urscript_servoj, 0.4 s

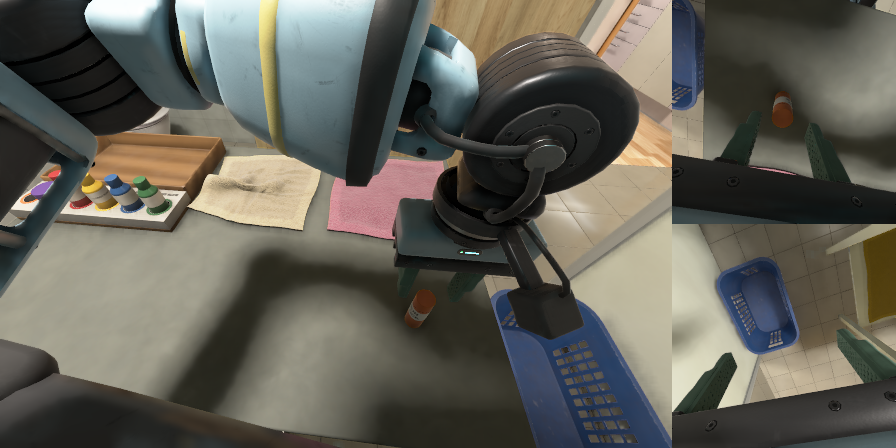R joints 28 113 22 95 114 -102 13, 419 -514 216, 0 0 -100, 0 100 0, 110. L joints 144 3 -93 102 -70 84 -77, 385 -66 98, -1 0 -100, -10 100 0, 49. Torso joints 298. Base. Head 11 49. Camera 223 16 375, 65 13 -75, 20 -98 0
servoj([0.4916, 1.9643, 0.3807, 1.6571, 1.9938, -1.7849, 0.2286]) # right
rq_move(0) # right
servoj([2.5159, 0.0609, -1.6201, 1.7799, -1.2241, 1.4726, -1.3495]) # left
rq_move(141) # left
set_torso([0.298])
set_base([0.000, 0.000, 0.0000])
set_head([0.1991, 0.8516])

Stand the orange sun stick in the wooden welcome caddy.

servoj([2.4639, 0.0474, -1.6834, 1.7951, -1.2851, 1.4112, -1.3402]) # left
rq_move(169) # left
set_base([0.000, 0.000, 0.0001])
set_head([0.1968, 0.8517])
